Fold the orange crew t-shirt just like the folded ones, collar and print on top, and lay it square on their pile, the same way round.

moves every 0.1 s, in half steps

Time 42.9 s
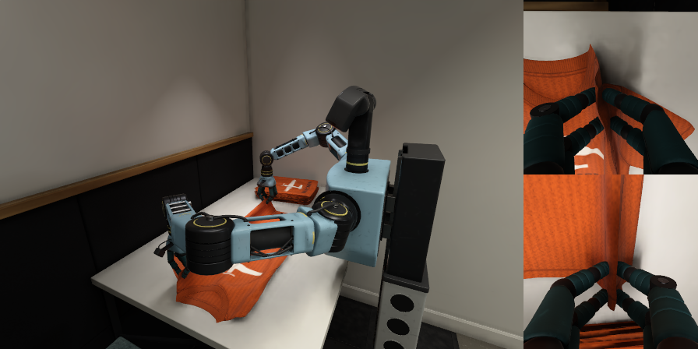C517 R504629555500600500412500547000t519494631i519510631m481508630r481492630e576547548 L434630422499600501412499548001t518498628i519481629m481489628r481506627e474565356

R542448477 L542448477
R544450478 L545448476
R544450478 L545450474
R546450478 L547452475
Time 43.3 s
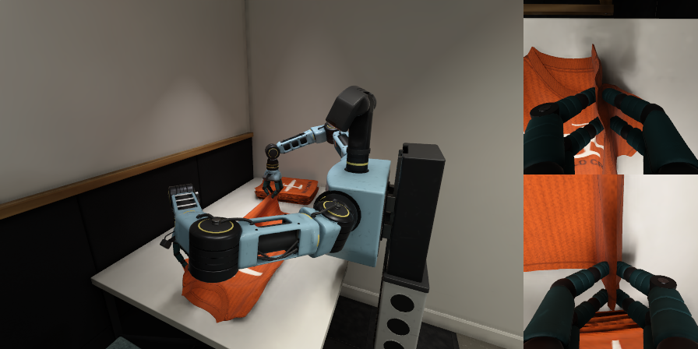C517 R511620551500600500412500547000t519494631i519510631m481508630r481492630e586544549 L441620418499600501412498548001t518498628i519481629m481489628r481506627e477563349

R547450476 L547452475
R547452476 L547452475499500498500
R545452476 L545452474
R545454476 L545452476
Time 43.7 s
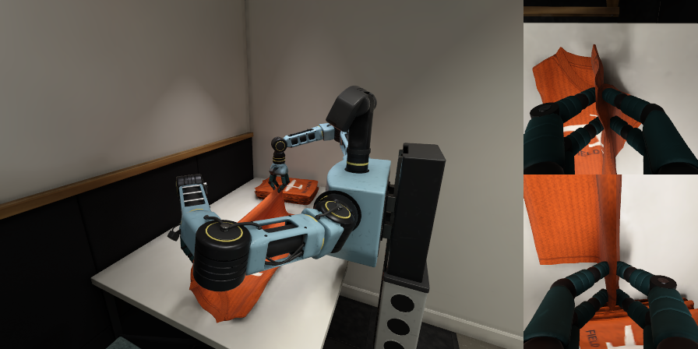C517 R519610546500600500412500547000t519494631i519510631m481508630r481492630e595543548 L449611414499600501412499548001t518498628i519481629m481489628r481506627e481562343

R547454476 L545454476
R547454476 L547454475
R547454476 L547454475
R547454475 L548454473
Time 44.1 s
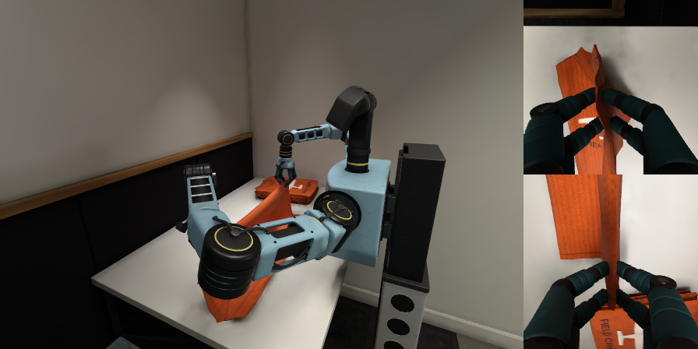C517 R526603543500600500412500547000t519494631i519510631m481508630r481492630e603544548 L456604410499600500412499547001t518498628i519481629m481489628r481506627e485562339

R549454475 L549454475
R549456475 L549456475
R549456475 L549458475
R549458475 L548458473
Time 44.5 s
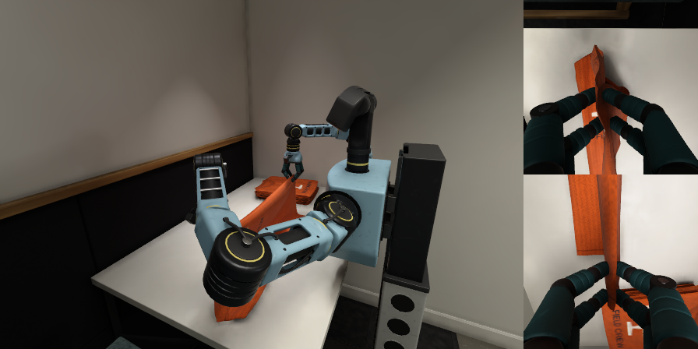C517 R535594538500600500412500547000t519494631i519510631m481508630r481492630e611547548 L465594405499600501412499548001t518498628i519481629m481489628r481506627e488562335

R547460476 L547460475
R545464476 L545462476
R542466479 L542468479
R537470480 L537472480
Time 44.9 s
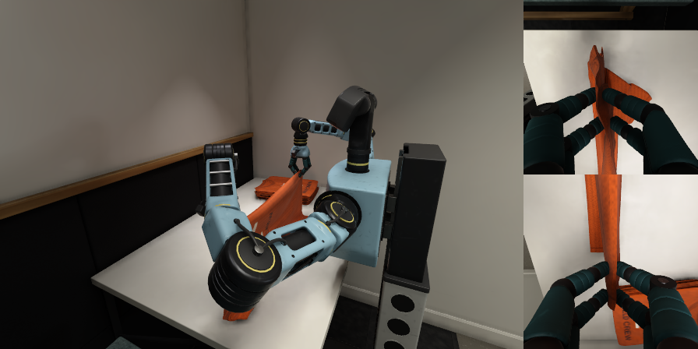C517 R542587534500600500412500547000t519494631i519510631m481508630r481492630e615551548 L473588401499600501412499548001t518498628i519481629m481489628r481506627e491562332

R532476484 L532476483
R527482487 L527480485
R520488489 L520486489
R515492492 L512492493
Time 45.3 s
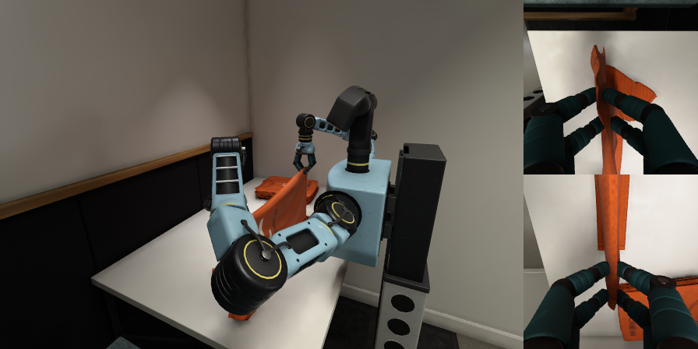C517 R547583532500600500412500547000t519494631i519510631m481508630r481492630e618553548 L478584398499600500412499547001t518498628i519481629m481489628r481506627e493563331

L507496496
hold
hold
hold
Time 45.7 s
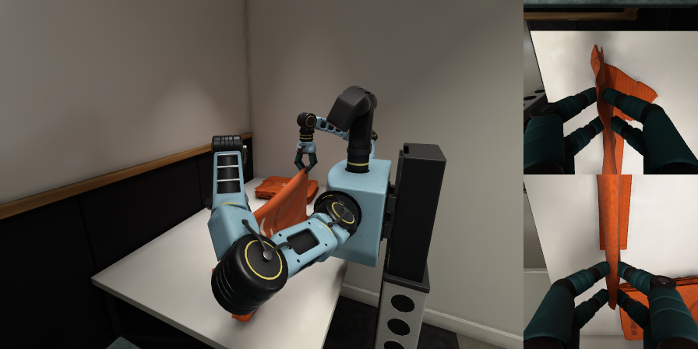C517 R548583531501600500412501547000t519494631i519510631m481508630r481492630e618553548 L478583398500600500412500548001t518498628i519481629m481489628r481506627e493562331

hold
hold
hold
hold
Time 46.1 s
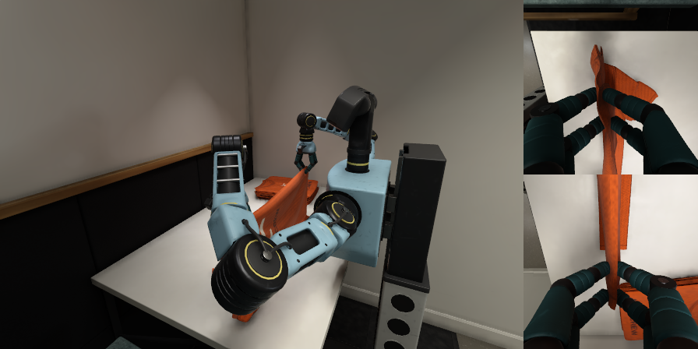C517 R548583531501600500412501547000t519494631i519510631m481508630r481492630e618553548 L478583398500600500412500548001t518498628i519481629m481489628r481506627e493562331

hold
hold
hold
hold
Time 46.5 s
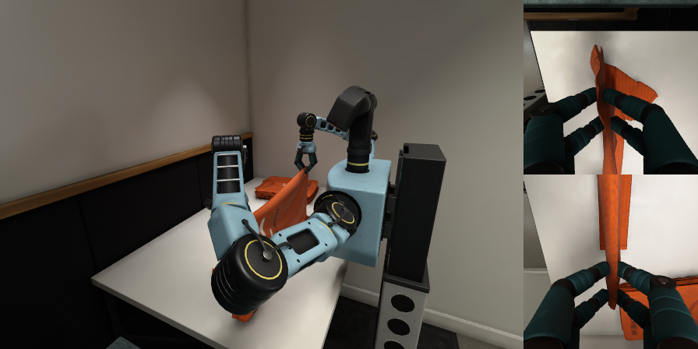C517 R548583531501600500412501547000t519494631i519510631m481508630r481492630e618553548 L478583398500600500412500548001t518498628i519481629m481489628r481506627e493562331

hold
hold
hold
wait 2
R500502500 L500504500
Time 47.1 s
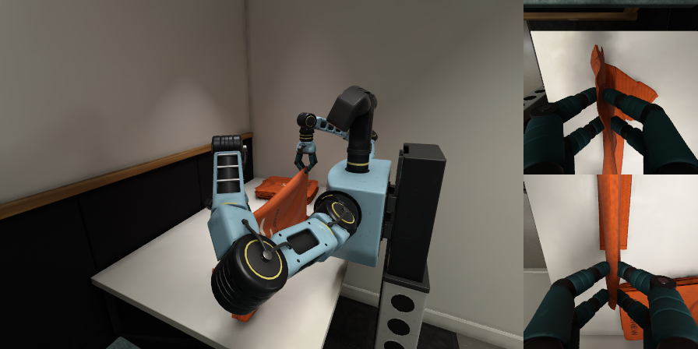C517 R548583531501600500412501547000t519494631i519510631m481508630r481492630e618553548 L478583398500600500412500548001t518498628i519481629m481489628r481506627e493562331

R498502501 L498504501
R493506504 L491506503
R488508507 L486508506
R482512511 L481512509
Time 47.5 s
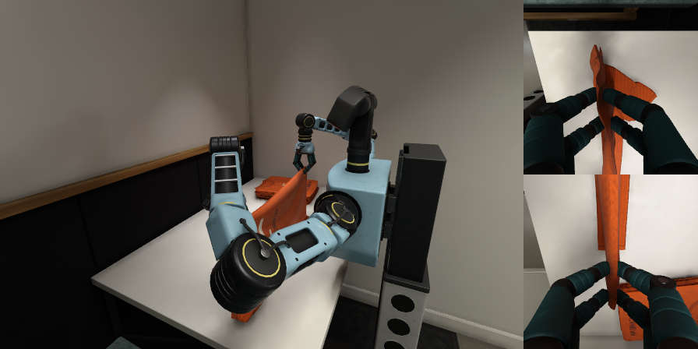C517 R546583532501600500412501547000t519494631i519510631m481508630r481492630e617552547 L477584399500600500412500548001t518498628i519481629m481489628r481506627e492562331

R477516514 L476514511e493488510
R473520515 L473516515
R470522516 L468518517
R468524517499500502500 L465522519
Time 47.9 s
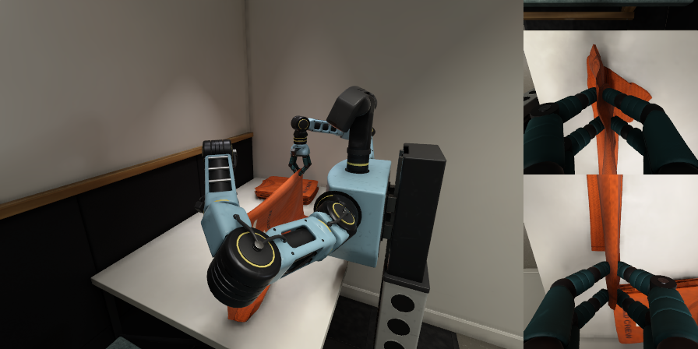C517 R541587535501600500412501547000t519494631i519510631m481508630r481492630e615549547 L471587402500600500412500548001t518498628i519481629m481489628r481506627e491561333

R465526519 L463526518
R465528519 L463528518
R465530519 L465530519
R466532517 L465532519
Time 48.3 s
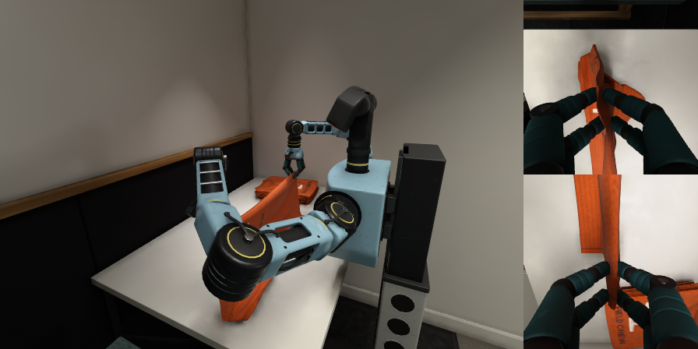C517 R535591538501600499412501547000t519494631i519510631m481508630r481492630e611545547 L465591405500600500412500548001t518498628i519481629m481489628r481506627e488560336

R466534517 L466534517
R468536517 L466536517
R468538517 L468538517
R470540518 L468540517
